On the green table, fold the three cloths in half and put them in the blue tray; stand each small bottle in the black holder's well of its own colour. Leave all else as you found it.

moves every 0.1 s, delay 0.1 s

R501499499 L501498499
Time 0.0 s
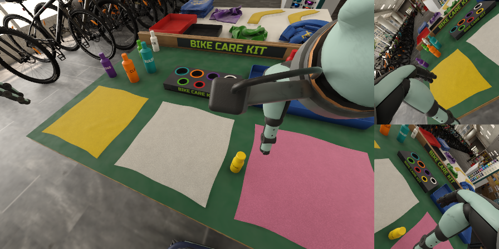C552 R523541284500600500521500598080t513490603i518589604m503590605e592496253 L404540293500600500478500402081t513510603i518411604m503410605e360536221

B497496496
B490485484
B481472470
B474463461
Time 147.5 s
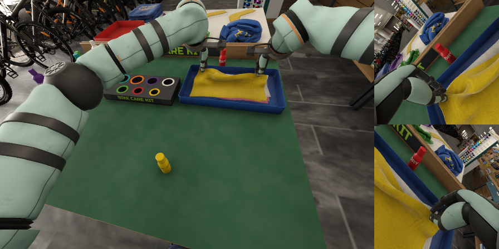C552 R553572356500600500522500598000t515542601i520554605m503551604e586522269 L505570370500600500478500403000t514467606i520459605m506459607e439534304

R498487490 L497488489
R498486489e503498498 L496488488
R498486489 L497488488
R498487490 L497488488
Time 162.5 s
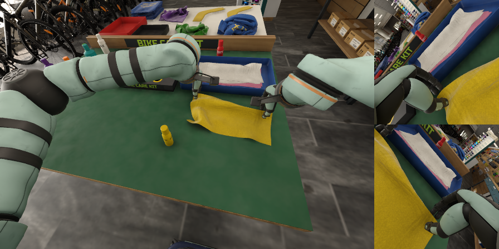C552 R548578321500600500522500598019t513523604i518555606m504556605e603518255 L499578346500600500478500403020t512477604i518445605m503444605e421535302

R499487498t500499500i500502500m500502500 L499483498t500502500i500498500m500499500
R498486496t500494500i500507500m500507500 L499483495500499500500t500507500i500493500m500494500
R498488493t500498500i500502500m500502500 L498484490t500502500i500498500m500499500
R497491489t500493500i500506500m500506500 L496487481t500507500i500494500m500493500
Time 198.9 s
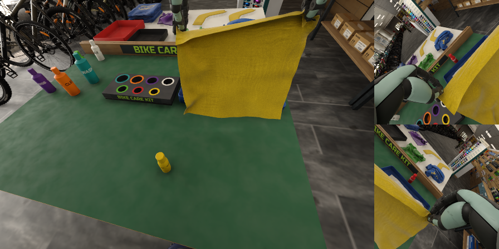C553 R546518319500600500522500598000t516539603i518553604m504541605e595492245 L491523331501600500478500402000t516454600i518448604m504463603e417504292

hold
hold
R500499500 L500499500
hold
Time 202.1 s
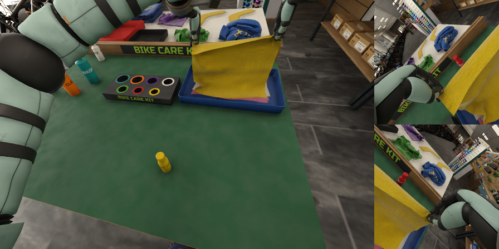C552 R553540351501600504522496597000t516539603i518553604m504541605e588506262 L499544363501600504478504403000t516454600i518448604m504463603e430521301

R503511510502500499500 L502511511502500500500
R503511510502500499500 L502511511502500500500
R503511510503500499500 L501511510503500500500
R503511509 L501510509
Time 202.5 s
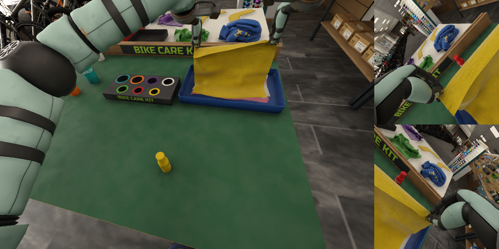C552 R554545356502600507522493597000t516539603i518553604m504541605e586510265 L500550368501600507478507403000t516454600i518448604m504463603e433524302

R503510508502500500500 L502510509502500499500
R503510509503500500500 L502511509503500499500
R503510509 L501511509
R503510508502500499500 L501510509502500500500
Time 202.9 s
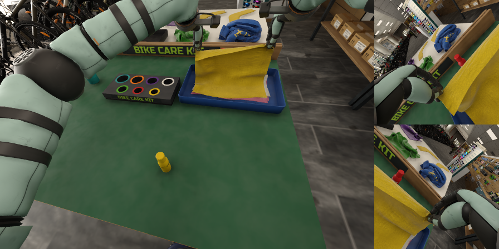C552 R555550361502599510522490597000t516539603i518553604m504541605e585514267 L501554373502599510478510403000t516454600i518448604m504463603e434528303

R503510508503500499500 L501510509503500500500
R503510509 L501510508503499500500
R503510509502500500500 L501510508503500499500
R502509507503500500500 L501509508502500499500
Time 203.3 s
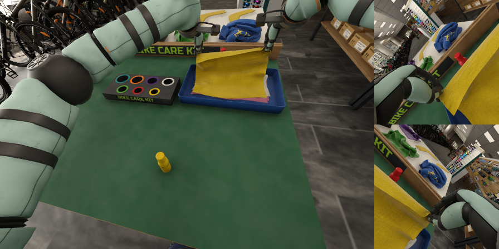C552 R556555365503599513521487597000t516539603i518553604m504541605e583517269 L502559377503599513479513403000t516454600i518448604m504463603e437530303

R501508505 L501508506502500500500
R502505503 L500505504
R502502502501500499500 L500502502
hold
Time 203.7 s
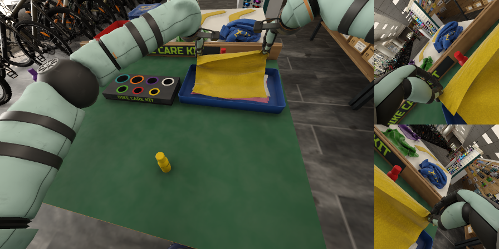C552 R557558368503599515521485597000t516539603i518553604m504541605e582520270 L503562380503599515478515404000t516454600i518448604m504463603e438533304

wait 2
L499500498
R500500497
R500502497 L498501498
R500504496 L498504497
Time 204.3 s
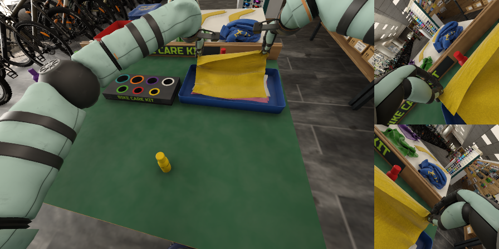C552 R557558368504599515521484596000t516539603i518553604m504541605e582520270 L503563380503599515478515404000t516454600i518448604m504463603e439533304

R500507495 L498507495
R500509494499501501500 L498508494499500500500
R499510493 L498509493
R499509492499500500500 L498508492499500500500
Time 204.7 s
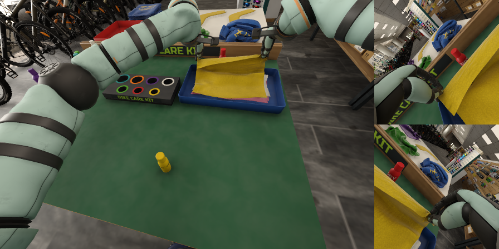C552 R557561367503599515521485597000t516539603i518553604m504541605e583521270 L503566379503599515478515404000t516454600i518448604m504463603e437535304

R499509490498500500500 L497507492498500500500
R499508489 L497506491
R498507488498500500500 L497506490498500501500
R498506487498500501500 L497505489
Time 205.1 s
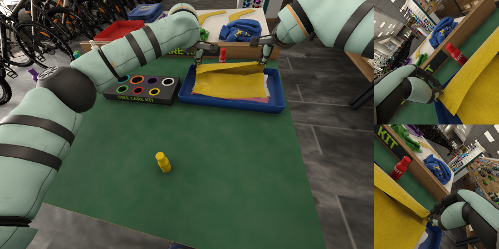C552 R556566364503599513522487597000t516539603i518553604m504541605e586522269 L502569376503599513478513403000t516454600i518448604m504463603e435536304

R498506487498500501500 L497504489498500500500
R498506487498500500500 L497504489498499500500
R498506487498500500500 L497504489498500501500
R498506487 L497504490
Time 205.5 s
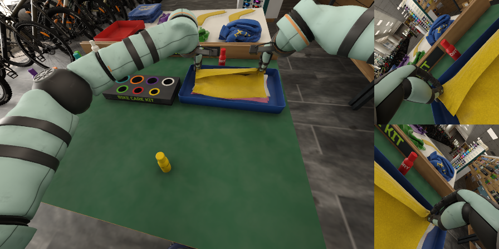C552 R555569359502599510522490597000t516539603i518553604m504541605e588522267 L501572372502599510479510403000t516454600i518448604m504463603e432537304

R498506488498500501500 L497504490499500500500
R498506488 L498503490498500500500
R498505488 L498502491
R498505488499500500500 L497502491
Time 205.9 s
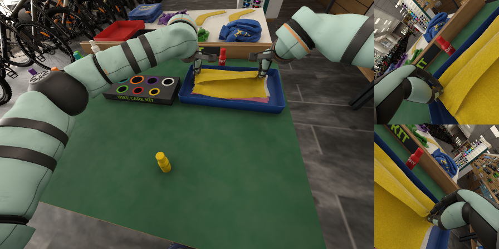C552 R554572354502600508522492597000t516539603i518553604m504541605e591522266 L500574368502600508478508403000t516454600i518448604m504463603e430538303

R498505488 L497503490499499501500
R498505488499500500500 L497503490
R498505489498500500500 L498502491499500500500
R499504491 L498502493
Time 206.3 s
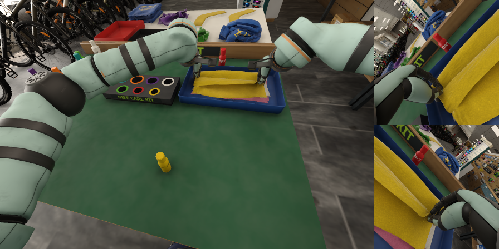C552 R553575350502600507521493597000t516539603i518553604m504541605e593522265 L499575365501600507479507402000t516454600i518448604m504463603e428538303

R499503493 L498501495499500500500e500499500
R500501495 L498500496
hold
R500499498
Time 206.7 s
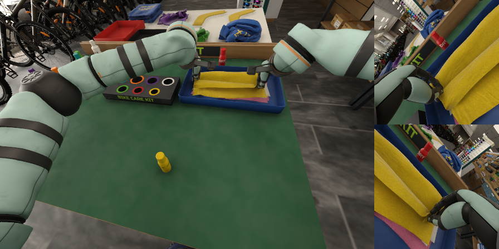C552 R552576347502600506521494598000t516539603i518553604m504541605e594522264 L499576363501600505479506402000t516454600i518448604m504463603e426537303

hold
hold
hold
R501499498 L499499497
R500500496 L499499496
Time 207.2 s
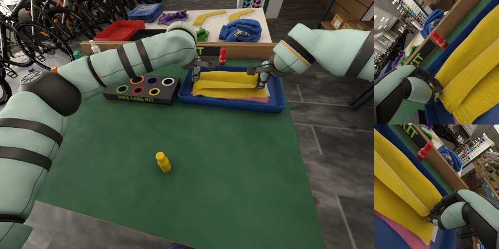C552 R552576347502600505521494598000t516539603i518553604m504541605e594522264 L499576363501600505479505402000t516454600i518448604m504463603e426537303

R499501494 L499500495
R499501493 L498501493
R500500494 L498501493
R500500496 L498500495
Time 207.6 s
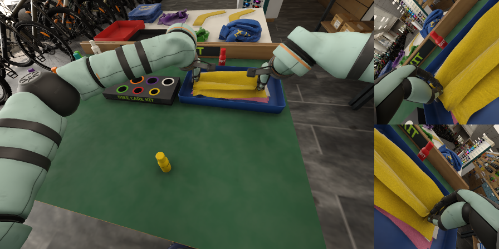C552 R552577345502600506521494598000t516539603i518553604m504541605e595522263 L499577361501600505479505402000t516454600i518448604m504463603e425537303

R500500497
hold
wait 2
R500499498 L499499498
R500499497t499508496i500493498m499497497 Lt498500499i500507498m500498500
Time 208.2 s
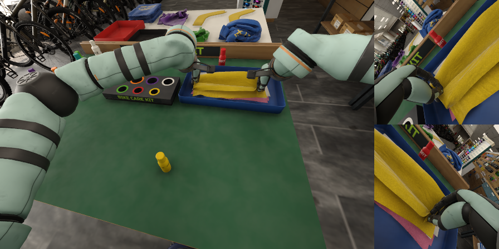C552 R552577345502600505521494598000t516539603i518553604m504541605e595522263 L498577360501600505479505402000t516454600i518448604m504463603e424537303

R500498497t498498500i500495500m499504499 L499499497t497510503i500504500m500492502
R500498496t497491501i500497501m500508500 L499498496t497516504i500503501m500489503
R500499496t497486502i500501501m500512501 L499498496t496520504i500498501m500485502
R499499496t497490501i500499500m500507500 L499499496t497513502i500500501m500492501
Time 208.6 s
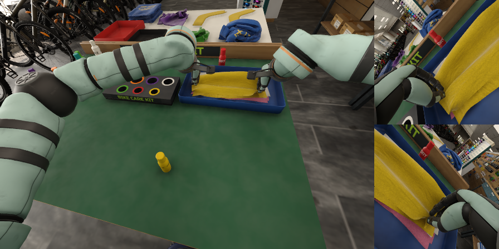C552 R552577344502600506521494598002t514534604i518550605m503547605e596522263 L498577359501600505479505402000t514465603i518450605m504454605e424537303

R499498496t499491501i500505500m500508500 L499499496t499512501i500495500m500492500
R499497496t500498500i500502500m500501500 L500497496t500504500i500499500m500498500
R499495496499500501500t500494500i500507500m500506500 L500494495499500500500t500506500i500493500m500494500
R499492495498500501500t500498500i500502500m500501500 L499492494498500500500t500501500i500498500m500498500
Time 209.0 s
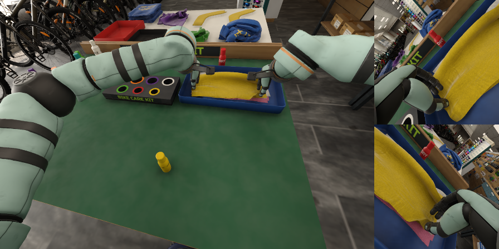C552 R551577343502600505521495598016t513525605i518554605m503554605e596522262 L498577358501600505479505402018t512477605i518446606m504446605e423537302

R499488495498500501500t500494500i500506500m500506500 L499489494498500501500t500505500i500494500m500494500
R498485495498500500500t500498500i500502500m500502500 L499486495498500501500t500501500i500498500m500498500
R499484496498500500500t500496500i500504500m500504500 L499484496498500500500t500504500i500496500m500496500
R499483497498500501500t500498500i500501500m500501500 L499483496498500500500t500501500i500499500m500499500
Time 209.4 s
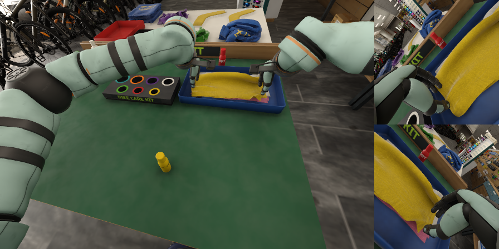C552 R551572341501600502522498598026t512520605i518559605m503559605e596519262 L497572356500600502479502402027t512480605i518441606m504441605e423535302

R499479496t500496500i500503500m500503500 L498480494t500503500i500497500m500497500
R499476494499500500500t500498500m500502500 L498475492499500500500
R499473493t500497500i500503500m500503500 L498473490t500503500i500497500m500497500
R498474493 L498474490m500499500
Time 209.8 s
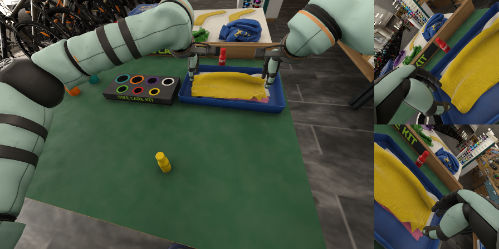C552 R551564339500600500522500598032t512517605i518562606m503562605e596515260 L497563353500600500479500402032t512483605i518438606m503438605e423530302

R498479494t500498500i500502500m500502500 L498479492t501502500i500498500m500498500
R499485496 L499485494m500499500
R500492497 L500491496
Lt500501500
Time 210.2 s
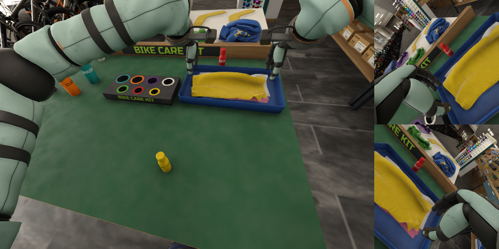C552 R550556338500600500522500598036t512515605i518564606m503564605e596510258 L496556351500600500479500402036t513485604i518436606m503436605e422525301

R500498499
hold
Rt501501500i500499500 L499499499
R500501502i500498500m500498500 L497498499
R500503505t500503500i500497500m500497500 L496497498
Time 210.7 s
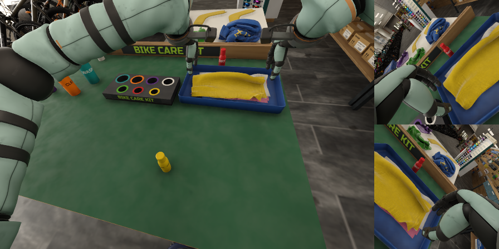C552 R550556338500600500522500598036t513515605i518564606m503564605e596510258 L496556351500600500479500402037t513485605i518436606m503436605e422525301

R500506508m500499500 L493497497
R501509510t500508499i499495499m500498500 L491497496
R501510512t500504500i500495500m500495500 L490496496
R501509512t500504500i500495500 L491495496
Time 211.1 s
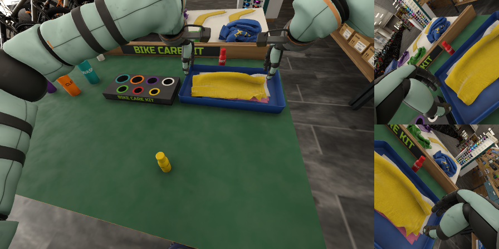C552 R551560342500600500522500598027t513520604i518559605m503561605e594512260 L493555350500600500479500402037t513485605i518436606m503436605e419525300

R501509512t500503500i500496500m500495500 L491496496
R501509512t500504500i500495500m500495500 L490496496
R501509511i500495500m500495500 L490496496
R501509511t500503500i500495500m500495500 L491496496
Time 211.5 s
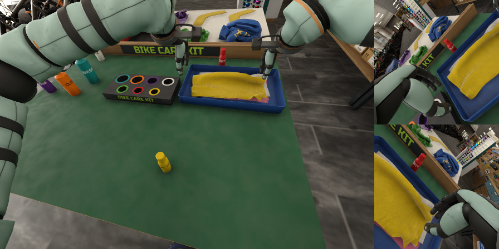C552 R551564348500600500522500598017t513524604i518554605m503555605e591516264 L489554349500600500479500402037t513485605i518436606m503436605e415524299

R501509510t500504500i500495500m500495500 L492496496
R501509508t500504500m500495500 L493497496
R501509506t500504500m500497500 L494498496
R502509505t500503499i500497499m500499499 L495498496
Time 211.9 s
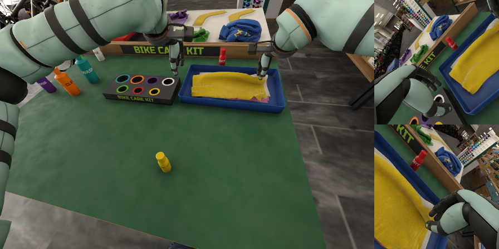C552 R552569352500600500522500598007t513528604i518548605m503549605e589519267 L485553347500600500479500402037t513485605i518436606m503436605e412523297

R501509505t501509497i499494497m500497498 L495498496
R501509505t500501500i500499500m500499500 L496499496
R502508505t500504499i500498500m500498500 L497499497
R502505507t501509497i500494498m500497499 L498498498
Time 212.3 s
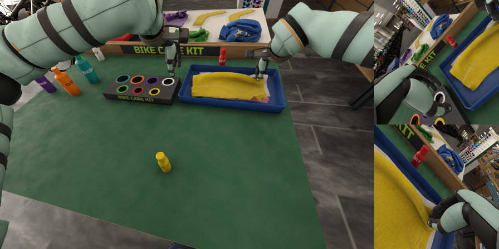C552 R552574355500600500522500598000t513533603i517545604m503547604e587522268 L483553346500600500479500402037t513485605i518436606m503436605e409523296

R501503507t499498501i500503501m500501501 L499498498
R502503507i500504501
R503503508
R502502508m500501500
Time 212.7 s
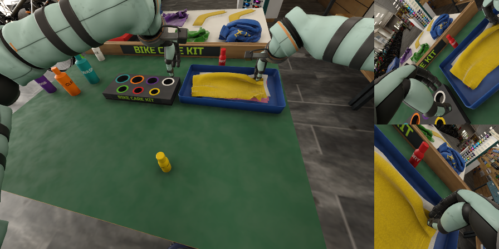C552 R553576359500600500522500598002t512532604i518547605m503547605e585525270 L483553346500600500479500402037t513485605i518436606m503436605e409523296

R502502507
R502502506
R502502506
R502501506
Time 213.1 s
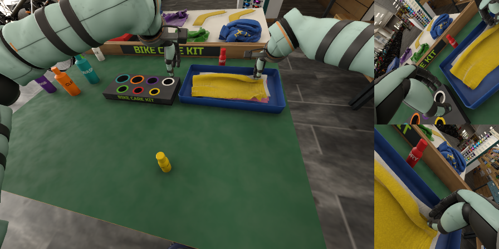C552 R554578363500600500522500598003t512531604i518548605m503547605e582527272 L483553346500600500479500402037t513485605i518436606m503436605e409523296

R502501505
R501501505
R500495502
R499488499
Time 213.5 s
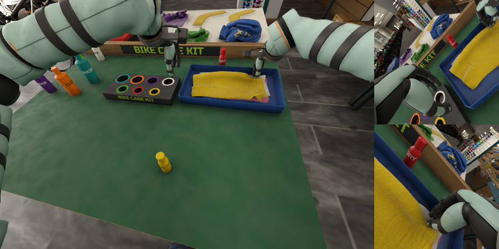C552 R554578366500600500522500598003t512531604i518548605m503546605e579529273 L483553346500600500479500402037t513485605i518436606m503436605e409523296

R498484498
R497483497
R497483497
R498483497
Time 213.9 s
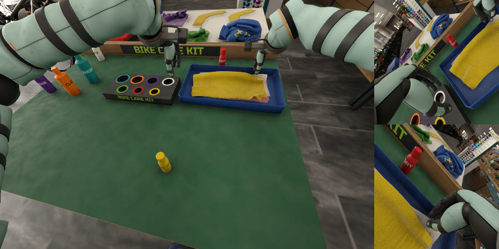C552 R553572366500600500522500598003t512531604i518548605m503547605e578526273 L483553346500600500479500402037t513485605i518436606m503436605e409523296

R498486497
R499490497
R500494498
hold
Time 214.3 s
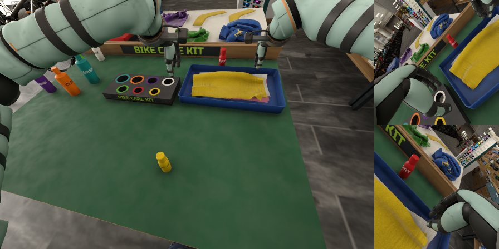C552 R553568365500600500522500598003t512531604i518548605m503547605e577523273 L483553346500600500479500402037t513485605i518436606m503436605e409523296

hold
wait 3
R500498497
hold
hold
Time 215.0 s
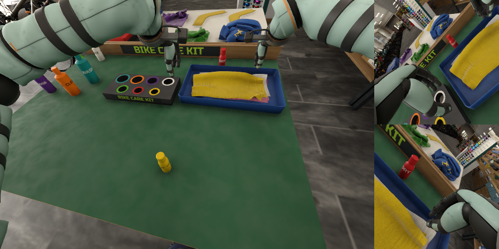C552 R553567365500600500522500598003t512531604i518548605m503547605e577523273 L483553346500600500479500402037t513485605i518436606m503436605e409523296

hold
R495498498
R490499499
R484499499
R478499499
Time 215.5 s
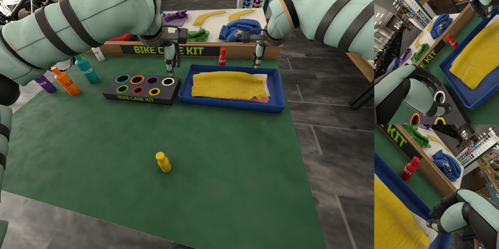C552 R551567365500600500522500598003t512531604i518548605m503547605e576523273 L483553346500600500479500402037t513485605i518436606m503436605e409523296

R476499499
R476499499
R477499498
R477499499
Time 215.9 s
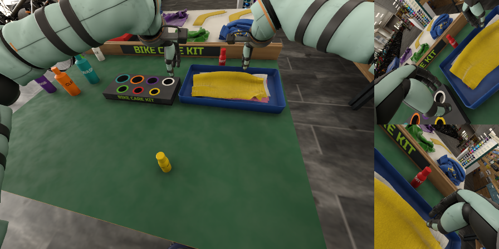C552 R541568366500600500522500598003t512531604i518548605m503547605e569523275 L483553346500600500479500402037t513485605i518436606m503436605e409523296

R480502500
R484505500
R491508501
R498509501
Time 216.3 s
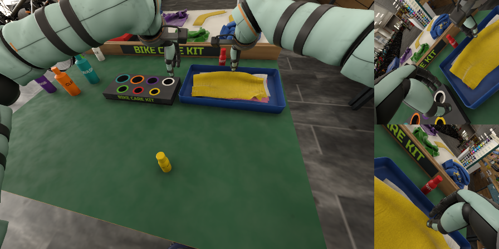C552 R532569366500600500522500598003t512531604i518548605m503547605e562524277 L483553346500600500479500402037t513485605i518436606m503436605e409523296

R501510501
R502509501
R501508501
R501506502
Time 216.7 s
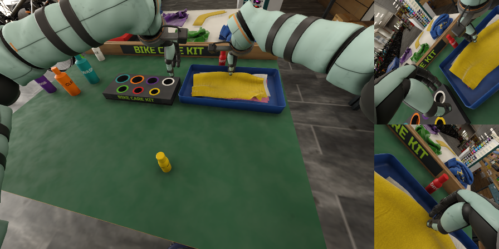C552 R531574368500600500522500598003t512531604i518548605m503547605e560527277 L483553346500600500479500402037t513485605i518436606m503436605e409523296

R502505502
R502505502
R502505502
R502503502
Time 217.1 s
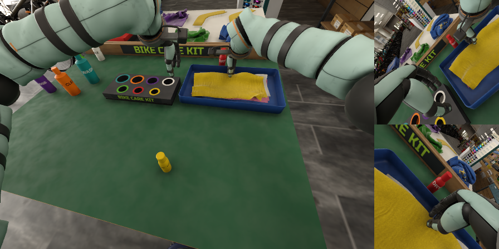C552 R531577370500600500522500598003t512531604i518548605m503548605e558530278 L483553346500600500479500402037t513485605i518436606m503436605e409523296

R501500500
R501495499
R502489497
R501485495
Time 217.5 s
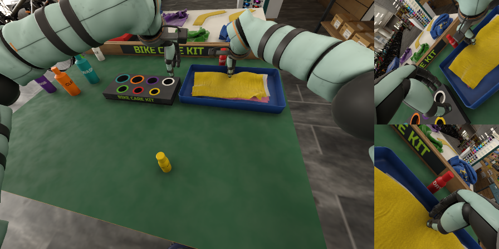C552 R532578371500600500522500598003t512531604i518548605m503547605e555531278 L483553346500600500479500402037t513485605i518436606m503436605e409523296

R501483495
R501483495
R501483495
R501483495t500498500i500502500m500502500
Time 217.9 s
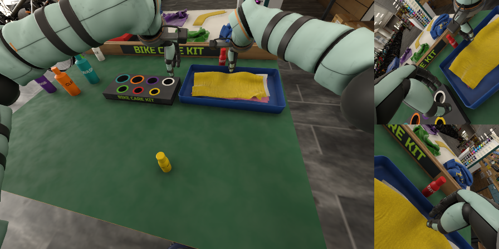C552 R532572371500600500522500598003t512531604i518548605m503547605e556528278 L483553346500600500479500402037t513485605i518436606m503436605e409523296

R502482493
R503482491t500497500i500503500m500503500
R504481489t501496500i500504500m500504500
R504481488i500503500m500503500e510494498
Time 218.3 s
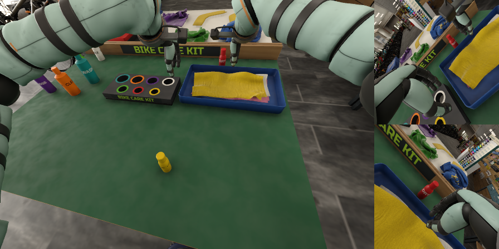C552 R532565369500600500522500598007t512529604i518550605m503550605e558523277 L483553346500600500479500402037t513485605i518436606m503436605e409523296

R503485490t500496500i500504500m500504500
R503489492t500497500
hold
hold
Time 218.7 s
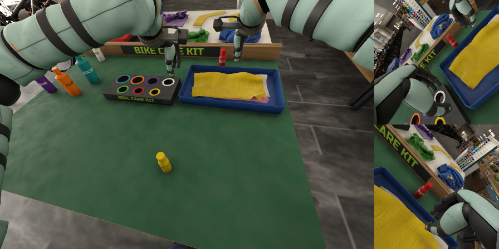C552 R534559366500600500522500598016t513525604i518554605m503554605e563519276 L483554346500600500479500402037t513485605i518436606m503436605e409523296

hold
hold
L500498496500502500500
L500498493500505500500
L499498489500509500500
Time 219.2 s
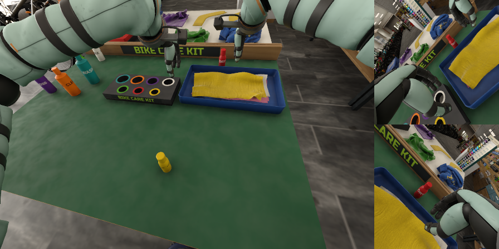C552 R534558366500600500522500598017t513524604i518555605m503555605e563519276 L483554346500600500477500403037t513485605i518436606m503436605e409523296

L499498485500512500500m500499500
L499498482500515500500
L499498480500517500500t500501500i500499500
L498498479500518500500
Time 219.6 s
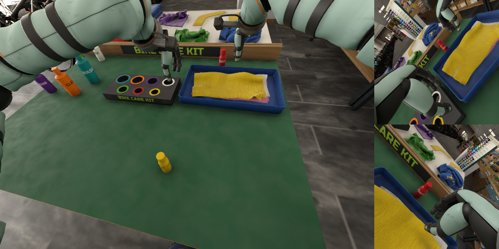C552 R534558366500600500522500598017t513524604i518555605m503555605e563519276 L482554340500600500461500408037t513486605i518436606m503435605e404525294

L498499478500518500500
L498499478500518500500
L498498479500518500500t500501500m500499500
L499498479499518500500
